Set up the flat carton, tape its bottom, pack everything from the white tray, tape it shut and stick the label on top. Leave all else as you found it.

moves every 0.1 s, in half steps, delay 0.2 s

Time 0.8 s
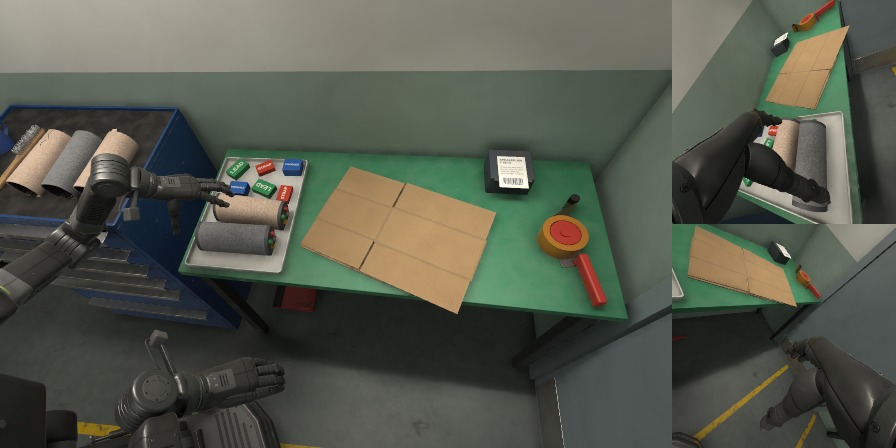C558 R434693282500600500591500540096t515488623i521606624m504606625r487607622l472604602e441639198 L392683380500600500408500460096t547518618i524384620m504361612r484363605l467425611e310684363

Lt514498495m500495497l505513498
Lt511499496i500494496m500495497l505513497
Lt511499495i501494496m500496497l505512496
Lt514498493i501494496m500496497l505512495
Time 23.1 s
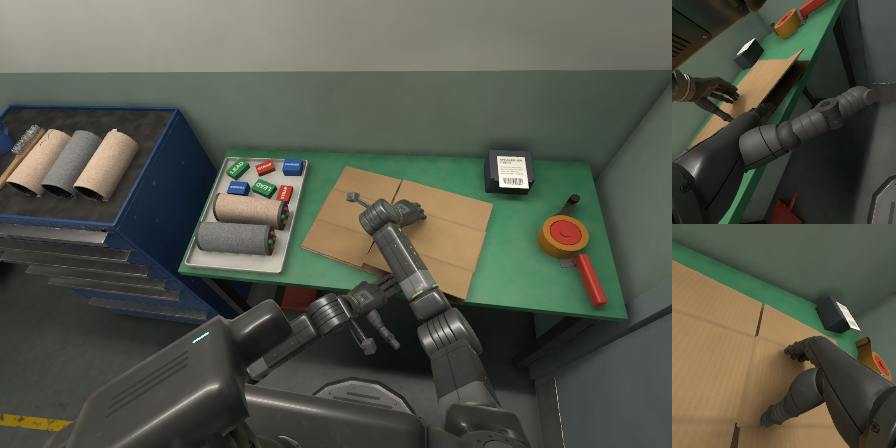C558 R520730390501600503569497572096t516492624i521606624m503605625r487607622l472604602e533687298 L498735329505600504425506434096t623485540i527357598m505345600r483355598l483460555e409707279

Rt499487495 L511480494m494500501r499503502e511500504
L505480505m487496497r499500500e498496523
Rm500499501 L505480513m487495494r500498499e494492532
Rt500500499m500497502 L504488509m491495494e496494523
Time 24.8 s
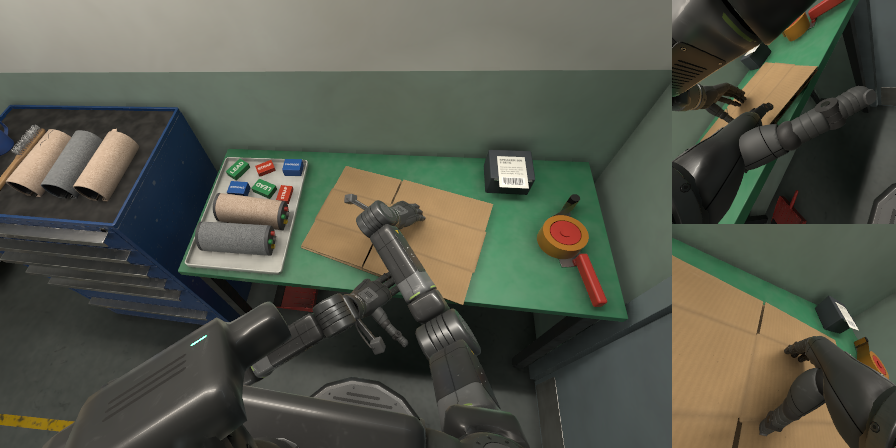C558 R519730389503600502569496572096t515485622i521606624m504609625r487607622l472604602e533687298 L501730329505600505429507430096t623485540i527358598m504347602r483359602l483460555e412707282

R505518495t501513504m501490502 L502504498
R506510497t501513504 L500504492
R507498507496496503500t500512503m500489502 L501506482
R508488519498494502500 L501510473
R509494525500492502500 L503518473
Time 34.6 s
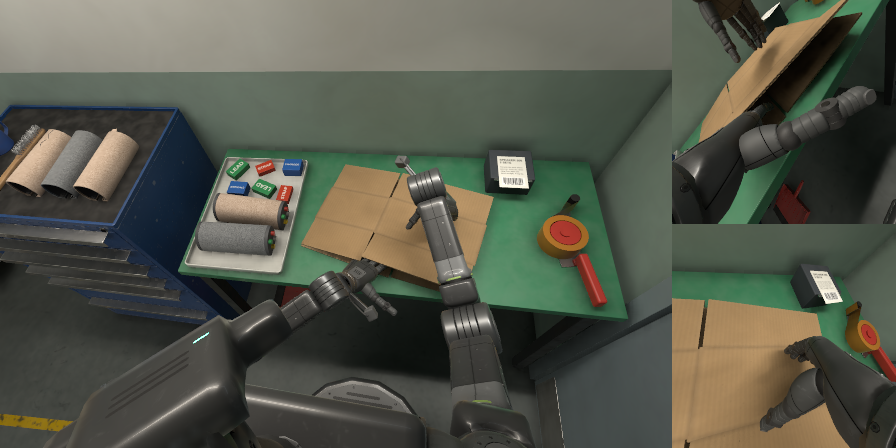C558 R539715385470595495583529548096t515488623i521606624m504606626r487607622l472604602e545683300 L493740348501600502438502422096t623485540i527357598m502345600r481358601l483460555e410704290

R574486463484540534500e552486486 L500504492472500522500m504511511r508503502
R573486464484540534500 L500506492473502519500m505512513r509504503
R569488465486538533500 L500510492477502517500i499501502r506508507
R561490468487534529500 L498514490478502514500i499502502m506513513r502510509
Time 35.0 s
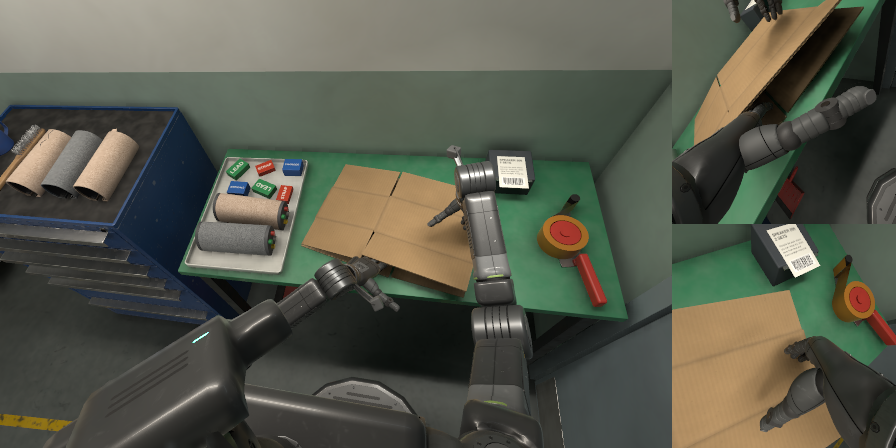C558 R552711378447585497583552521096t515488623i521606624m504606625r487607622l472604602e557680298 L493737347493599492439489422096t623485540i527357597m503343598r484357599l483460555e415703295

R545492477490524522500 Li498502503m507513514r497509509
R528494487494516513500 L496520491484504511500i499502502r492507508
R513496493 Li499501501m508512513r489506506
Li501496495m508513513r489507507
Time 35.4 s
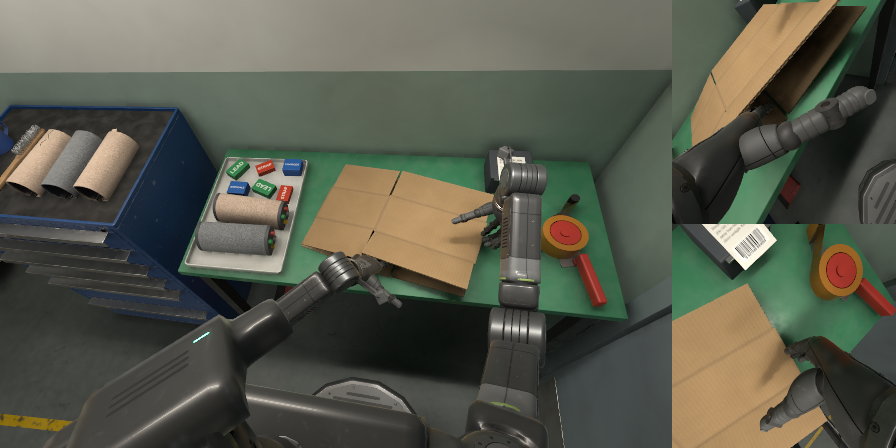C558 R564709371431572504572569498096t515488623i521606624m504606625r487607622l472604602e563679296 L494736347490599488440484422096t623485540i526358599m504344598r487359601l483460555e417702297

L494522491i501496494m510513513r489508507
Li502497496m511513513r491508506
Li501501501m512514513r493501499
Li500502503r497497495
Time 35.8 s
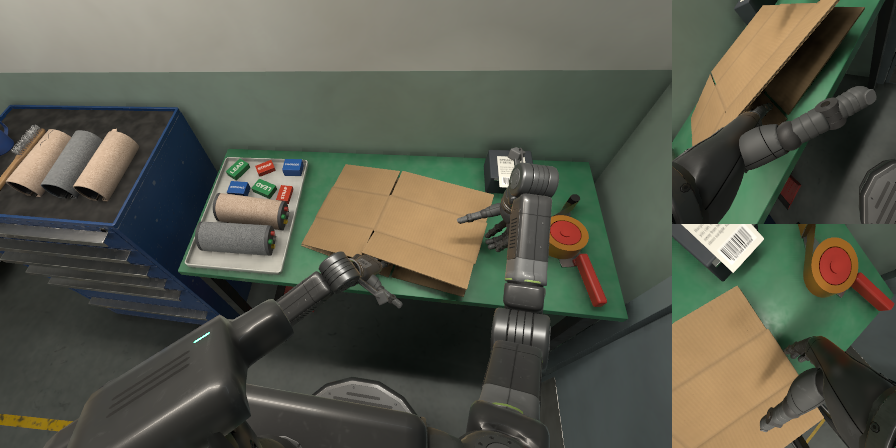C558 R566708370430571506571571494096t515488623i521606624m504606625r487607622l472604602e563679296 L494735347490599488439484422096t623485540i526355596m503345600r481359602l483460555e417702297

Lm512514513r503497496
R496502503 Lm511514513r510499499
Li500501501m509513513r513503503
R498500502498500500500 Lm507513513r513506507
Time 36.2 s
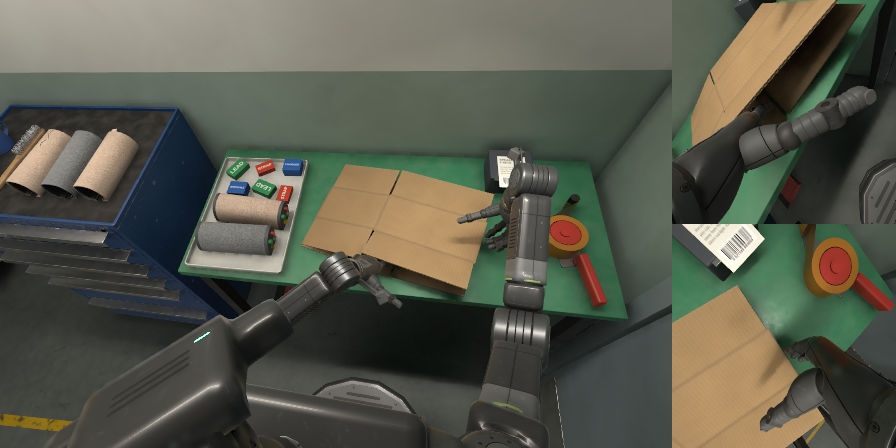C558 R565708371430571506571571495096t515488623i521606624m504606625r487607622l472604602e563679296 L494736347489599488440484422096t623485540i527357597m506344598r477357598l483460555e417702297

Lm505512513r509507507
Lm503512513r502506507
Lm501512513r496509509
R502506500 Lm499513513r491511510
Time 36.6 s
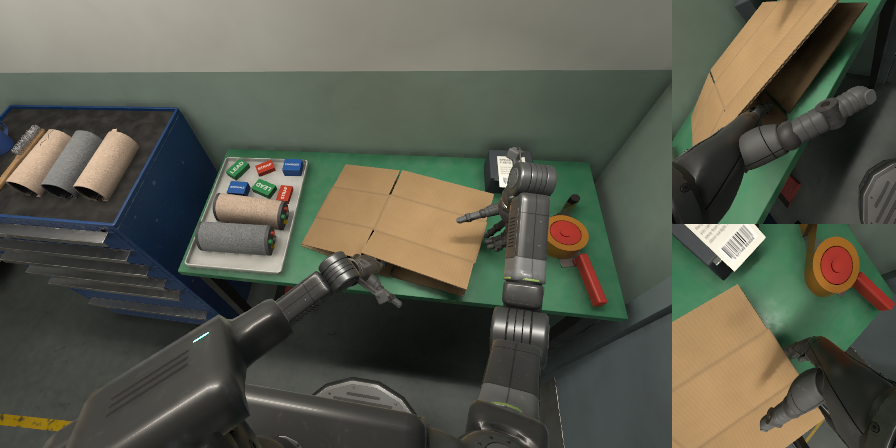C558 R565708371430571506571571494096t515488623i521606624m504606625r487607622l472604602e563678296 L493736347489599488440484421096t623485540i527357598m507344598r489358600l483460555e417702297

R504516499 Lm498513513r489509508
R508532499 Lm498513513r489507505
R512544498502502500500 Lm501511512r489505503
R512544498 Lm505510511r491503501
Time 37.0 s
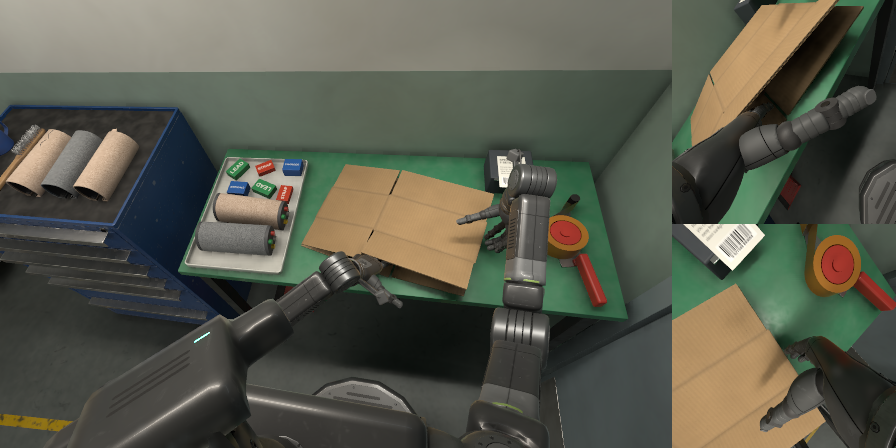C558 R566710371430571506571571494096t515488623i521606624m504606625r487607622l472604602e563679296 L494735347490599488439484422096t623485540i527357598m502345600r483359602l483460555e417702297

R508532499 Lm510509511r495504502
R504520501 Lm513511512r502504503
R500514502 Lm513513513r509504505
R493508505 Lm513510510r513505506
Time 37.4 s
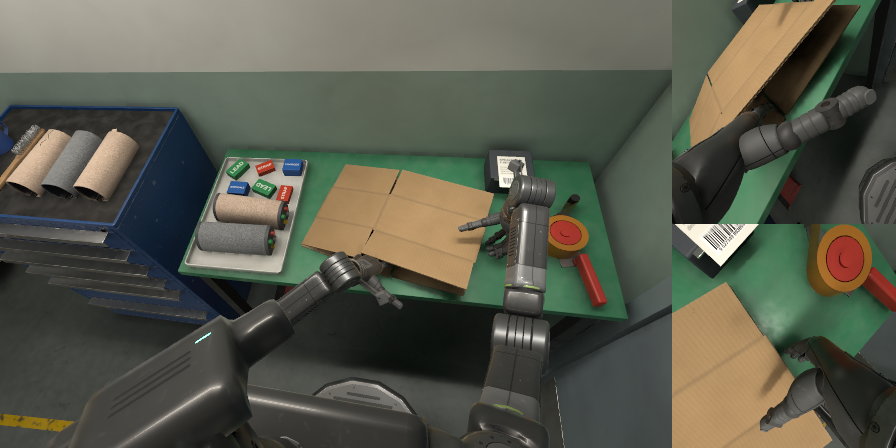C558 R568718370430571507570571494096t515488623i521606624m504606625r487607622l472604602e563681294 L494736346489599488439484423096t623485540i527357598m501344599r476359601l483460555e417702297

R481504508 Lm512510510r512504505
R474500511 Lm510512512r512505506
R472498513 Lm506513513r510506506
R480496512 Lm501513513r507507507
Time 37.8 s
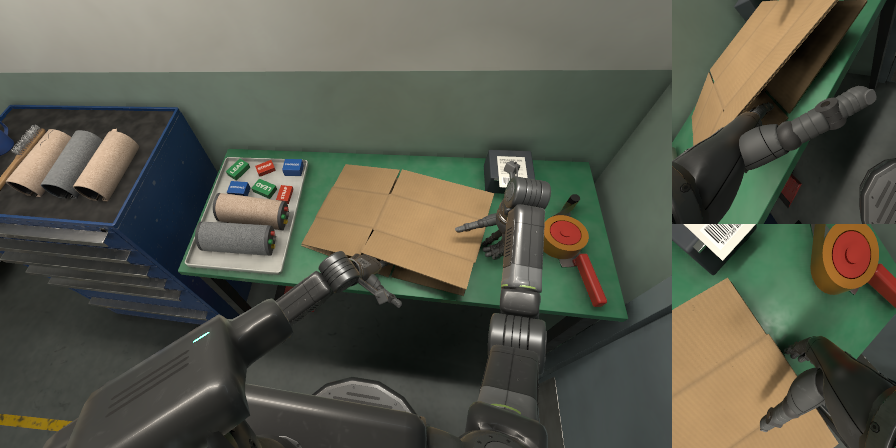C558 R566720371430571507571571494096t515488623i521606624m504606625r487607622l472604602e562681294 L493735347489599488440484421096t623485540i527357598m508344599r485358601l483460555e417702297

R491494506 Lm497513514r501504503
R494488503 Lm494513513r496498497
R492480501502502500500 Lm492513513r492495494
R485464505504504497500i501497501 Lm492513513r492496494
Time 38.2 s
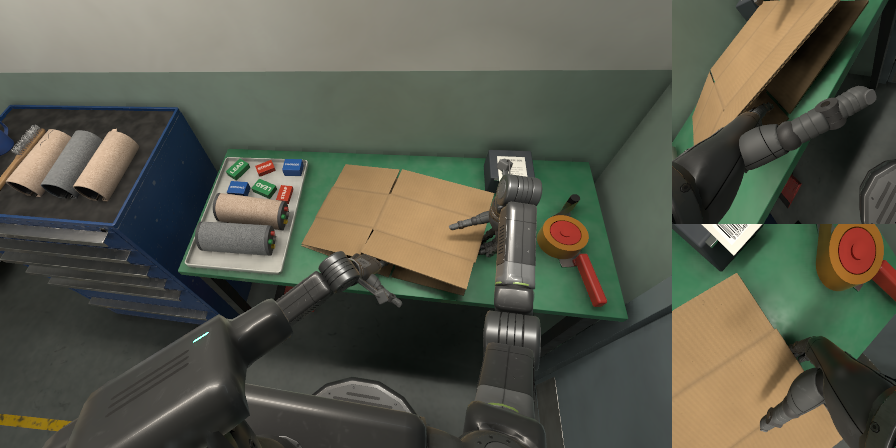C558 R563719373430571507571570494096t515488623i521608623m504606625r487607622l472604602e560681295 L494735347490599488440484421096t623485540i527357598m507345600r486359602l483460555e417702297

R477448508507506497500 Lr494496494
R468434512509506494500i501496502 Lm500513513r498496494
R462428515509508494500i500496502 Lm506513514r504503503
R454430517509508492500i500495502 Lm511513514r505505506
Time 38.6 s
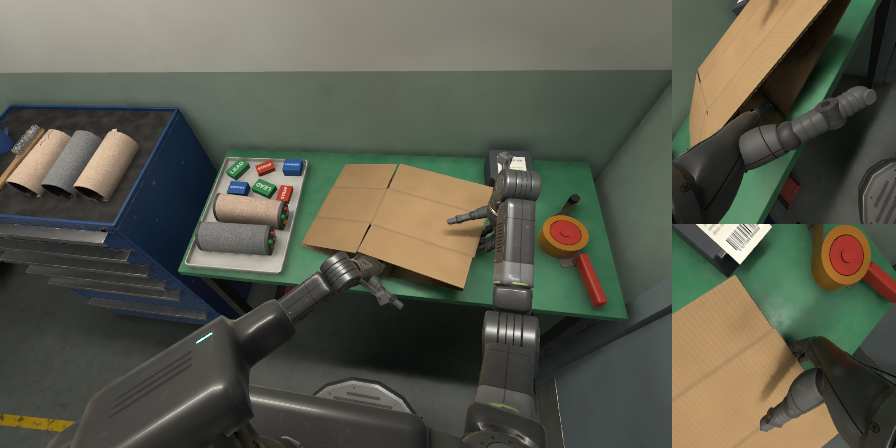C558 R560711374432572512572569494096t515488623i521608623m504606625r487607622l472604602e559681296 L495736346489599488439483423096t623485540i527357598m498344598r477355596l483460555e417702297

R449434520508506490500i500494502e486488521 Lm513513513r505506507
R441440521507506484500e494480522 Lm513513513r503503504
R433446523506506478500i500494502e498474523 Lm513513513r503505506
R429454524507506474500e499468527 Lr502507507
